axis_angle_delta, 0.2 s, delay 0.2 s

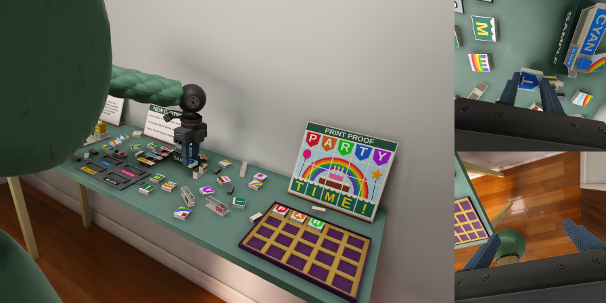R 697 -507 294, 0 0 -100, 0 -100 0, 110. L 756 327 61, 0 0 -100, 100 -7 0, 35. Base. Camera 56 -213 511, 79 45 -42, 52 -85 7

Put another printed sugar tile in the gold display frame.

right position: 0.0 -0.1 0.0
left position: -0.3 -10.7 0.4; rotation: -0.01 0.00 -1.00 19.3; gripper: 3.0
